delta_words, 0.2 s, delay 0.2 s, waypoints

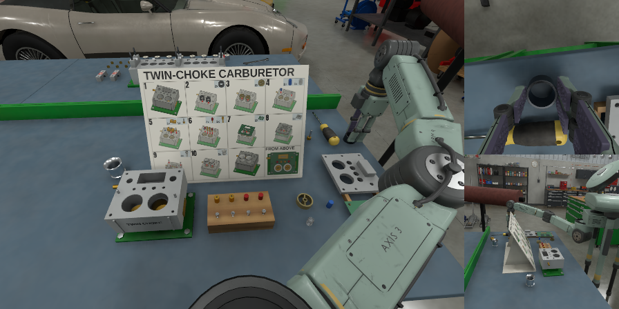R 409 423 532, 0 100 0, -6 0 -100, 38. Base. Head 13 45. Camera 1318, 0 70 71, 100 0 0

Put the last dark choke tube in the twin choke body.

R up 15 tipaway 0 close 5 B500500500
